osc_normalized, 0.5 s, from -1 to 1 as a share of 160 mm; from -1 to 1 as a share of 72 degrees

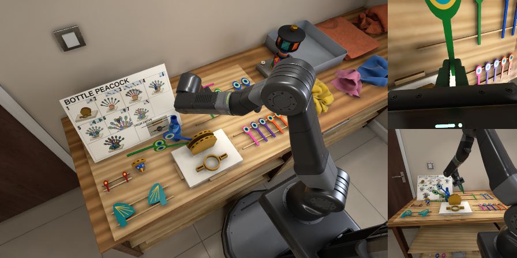R 566 157 134, 4 -42 -91, -5 -91 42, 9. Base. Camera 62 513 944, 46 -27 -85, -48 -88 2

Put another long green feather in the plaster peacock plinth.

[-0.361, 0.418, 0.349, -0.169, -0.458, 0.189, 1.00, 0.000, 0.000, 0.000]
